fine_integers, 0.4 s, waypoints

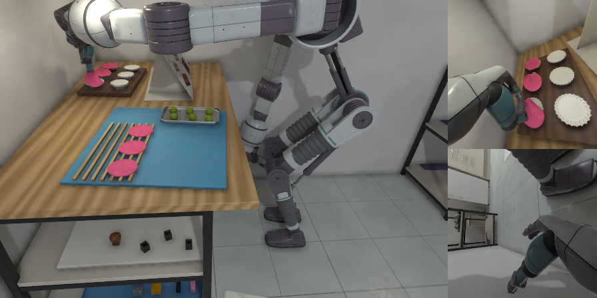R 5 -357 232, -80 -60 1, -47 62 -62, 119, tips 21 -14 152, 30 130 154, 6 130 155. L 910 79 904, 1 -2 -100, -46 89 -2, 0, tips 24 -45 133, 28 -64 136, 9 -55 79. Base. Camera 333 1229 1306, 2 -84 -54, -100 -5 3
547,-35750,23167,-240,-16617,10218,11900,2134,-1360,15191,2993,12961,15359,576,13029,15451,91028,7885,90380,-7512,30495,-341,0,2414,-4504,13275,2779,-6445,13568,888,-5542,7892,0,0,0

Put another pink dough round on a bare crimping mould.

564,-35752,23180,-236,-16630,10205,11900,2124,-1353,15192,2996,12954,15362,572,13022,15453,92095,5951,86650,-7510,30476,-371,21,2417,-4898,13091,2851,-6009,13328,884,-5515,7947,11,-9,-1
